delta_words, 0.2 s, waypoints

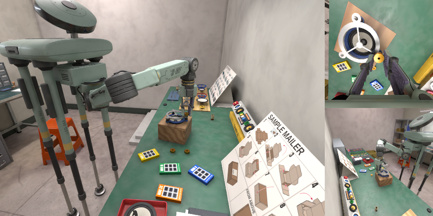R 121 373 808, 0 100 -1, 99 1 15, 24. Base. Camera 533, -1 40 92, 100 2 0

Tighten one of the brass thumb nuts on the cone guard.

R right 2 away 3 cw 28 tipright 1 close 5 B500500500
